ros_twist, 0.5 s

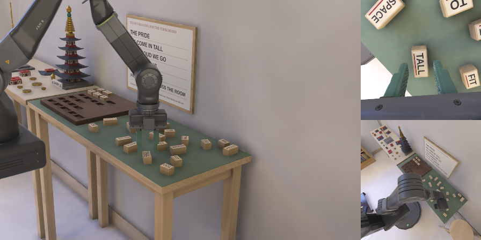R 427 -281 783, 0 0 -100, 87 -49 0, 38. Base. Camera -294 -1294 1324, 60 72 -34, 77 -63 3

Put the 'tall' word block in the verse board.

twist: {linear: {x: 0.000, y: -0.002, z: -0.029}, angular: {x: 0.00, y: 0.00, z: 0.00}}
gripper: {position: 0.038}
cmd_vel: {linear: {x: 0.000, y: 0.000}, angular: {z: 0.000}}
